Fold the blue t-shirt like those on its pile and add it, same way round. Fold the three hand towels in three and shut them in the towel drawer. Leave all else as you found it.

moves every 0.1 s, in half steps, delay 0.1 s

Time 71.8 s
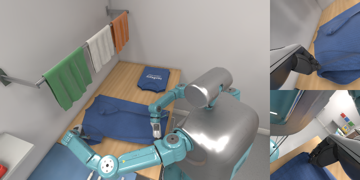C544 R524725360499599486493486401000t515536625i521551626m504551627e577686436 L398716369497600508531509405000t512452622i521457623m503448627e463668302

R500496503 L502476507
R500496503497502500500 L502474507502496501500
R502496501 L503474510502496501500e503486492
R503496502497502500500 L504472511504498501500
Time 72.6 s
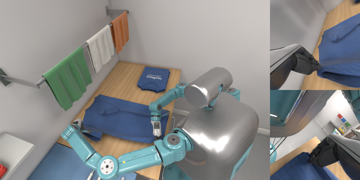C544 R525723361499598482490482402000t515536625i521551626m504551627e579685439 L400704374495599513535513407000t512452622i521457623m503448627e463664300

R502496504496502502500e507496508 L507474518503496502500
R502496504494502501500e507500508 L507476520504496501500
R502496504e508506506 L509476524504496501500
R502498507496500499500e508506506 L510476527
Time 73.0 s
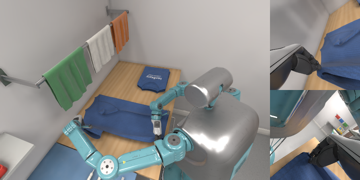C544 R525722362498598479489479403000t515536625i521551626m504551627e580685441 L402699379494599515538516409000t512452622i521457623m503448627e463663300

R502498507494500501500 L511476528503496502500
R502498507494502501500 L513476532
R502496507494502501500 L515476536504496501500
R502498507494502501500 L517476540504496501500
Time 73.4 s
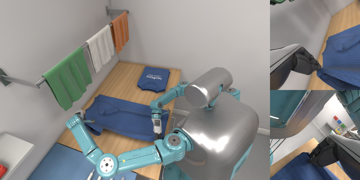C544 R526722363497597475488475404000t515536625i521551626m504551627e583687442 L405693386493598517540519410000t512452622i521457623m503448627e463662303

R502498507494502501500 L517478540503496502500
R502496507494500501500 L517478543503496502500
R502498507494500501500 L518482546502496501500
R504500508494502501500 L518484546503496500500
